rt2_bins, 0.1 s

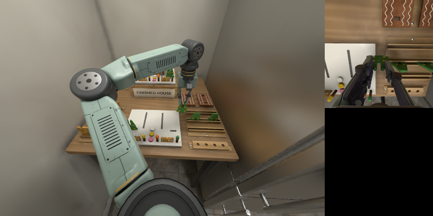R 697 -114 136, 1 -1 -100, -4 -100 1, 26. Base. Head 0 43. Camera 239 0 503, 73 0 -68, 0 -100 0

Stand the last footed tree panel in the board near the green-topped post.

0 112 138 128 128 128 128 211 128 128 128 128 128
